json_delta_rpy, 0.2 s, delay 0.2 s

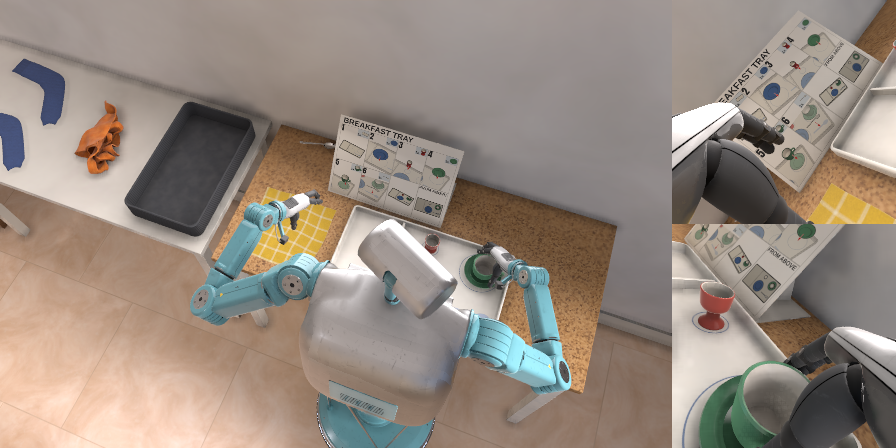R 427 -212 59, -8 31 -95, 87 49 9, 96, tips 15 -13 123, 21 103 125, 4 102 125. L 348 371 192, 23 -11 -97, -88 40 -26, 96, tips 15 12 123, 21 -106 124, 4 -106 125. Base. Camera -419 -98 1847, 41 20 -89, 36 -93 -4

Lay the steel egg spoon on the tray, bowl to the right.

{"right": {"position": {"x": 0.8, "y": -3.1, "z": 31.1}, "rotation": {"roll": 0.2, "pitch": -0.7, "yaw": -2.0}}}
